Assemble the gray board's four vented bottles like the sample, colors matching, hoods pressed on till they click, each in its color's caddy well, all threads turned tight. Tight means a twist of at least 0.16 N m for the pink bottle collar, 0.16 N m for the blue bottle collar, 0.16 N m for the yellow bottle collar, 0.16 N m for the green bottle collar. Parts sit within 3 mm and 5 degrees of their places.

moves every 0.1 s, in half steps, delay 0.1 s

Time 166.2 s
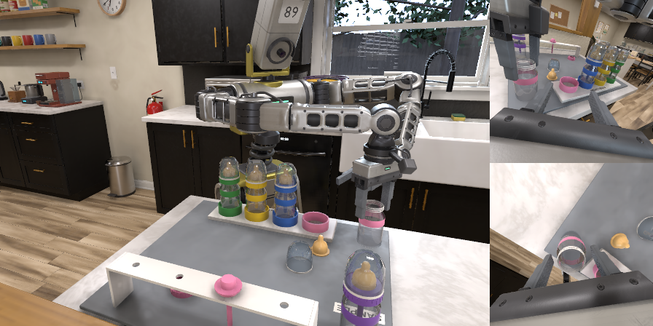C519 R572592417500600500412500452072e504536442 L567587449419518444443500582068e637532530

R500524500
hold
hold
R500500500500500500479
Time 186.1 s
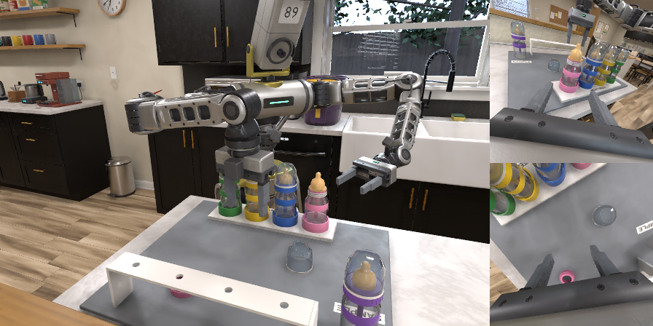C519 R496580400504600505582499442070e438535441 L567587449419518444443500582068e637532530

R418554443496494504500
R420554443496494502500
R422554443496494502500
R432548452496496502500
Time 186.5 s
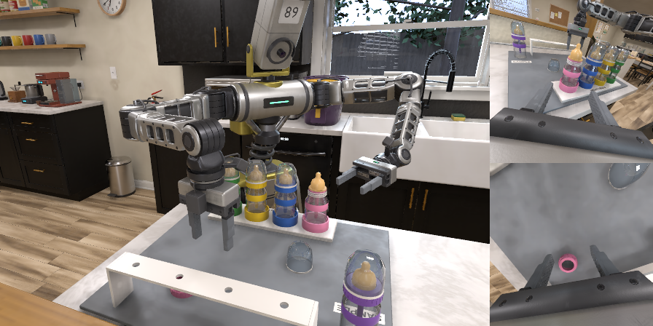C519 R479591388502600503584500446070e433539443 L567587449419518444443500582068e637532530

R444540462496496502500
R468522478
R490508492
hold
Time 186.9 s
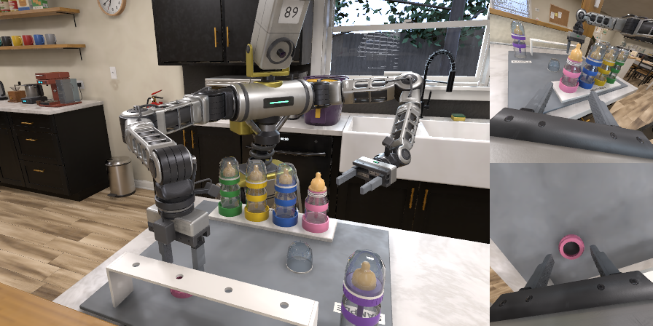C519 R467600379501600501585499448070e433542443 L567587449419518444443500582068e637532530

hold
R502518502498502502500
R502536502
R502544502
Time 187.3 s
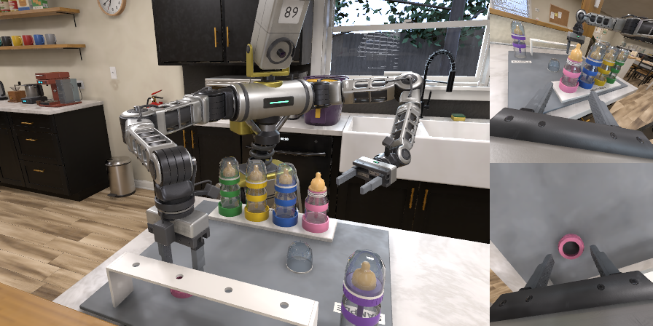C519 R467601380500600500585500448070e433543443 L567587449419518444443500582068e637532530

R502540500e504506498
R500524500
hold
R500500500
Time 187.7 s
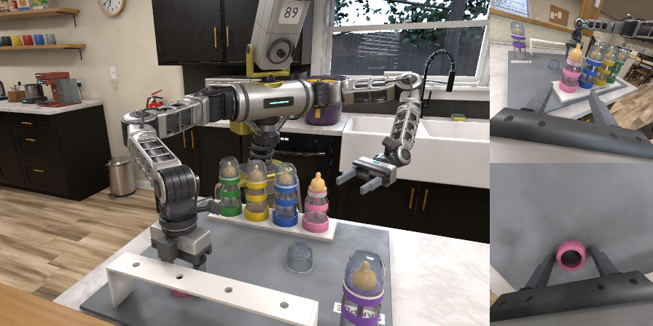C519 R467609380500600500585500447070e434544443 L567587449419518444443500582068e637532530

R500500500500500500479
hold
hold
R500500500
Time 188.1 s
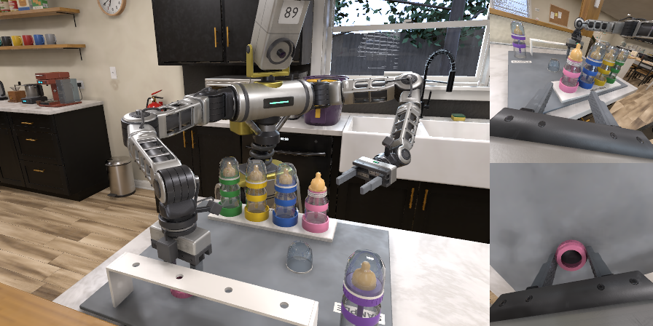C519 R467609380500600500585500447055e434544443 L567587449419518444443500582068e637532530

hold
R500500500500500500492
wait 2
R514472510500490500500 L480504486
R532442522500478500500 L458510472
R558428538500462500500 L442514462
R576428552502450502500 L436514458
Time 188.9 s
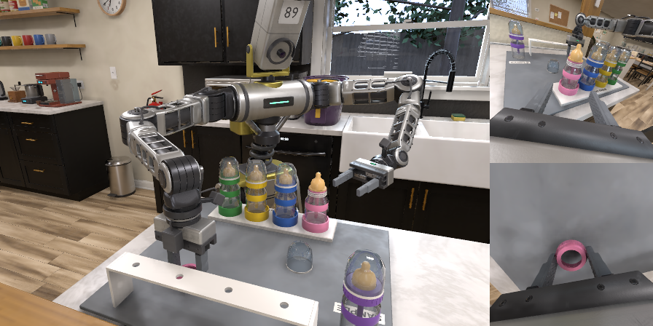C519 R470603382500600499589500454055e433542444 L563588446419518444443500582068e636534526

R588428561502442502500 L434514454
R592432565502440500500 L434514456
R592438567500438500500 L440512460
R592440567500438500500 L448510464
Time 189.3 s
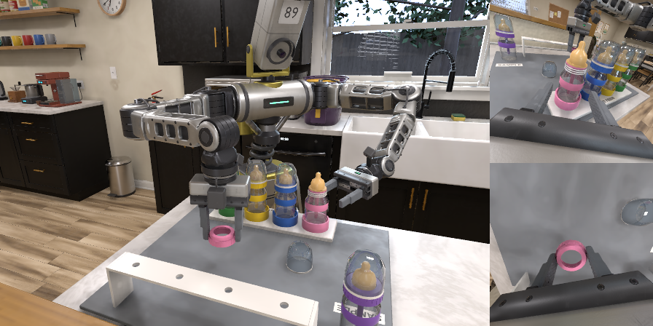C519 R488588394499600499600501493055e435538442 L549591437419518444443500582068e630540515

R596444567502438500500e544474482 L456508470
R598446567502436500500e556470480 L464508476
R598450567502436500500 L480506486
R598452569502436500500 L494502494498500500481
